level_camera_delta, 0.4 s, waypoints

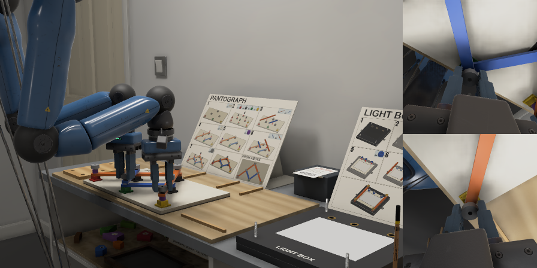R -106 341 1245, 0 100 0, 96 0 29, 26. L -222 342 1383, 0 100 -1, 89 0 -46, 26. Base. Camera 1248, 0 16 99, 100 1 0

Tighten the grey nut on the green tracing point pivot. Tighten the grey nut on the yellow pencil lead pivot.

R500500500500604500474 L500500501501604500474 B500500500
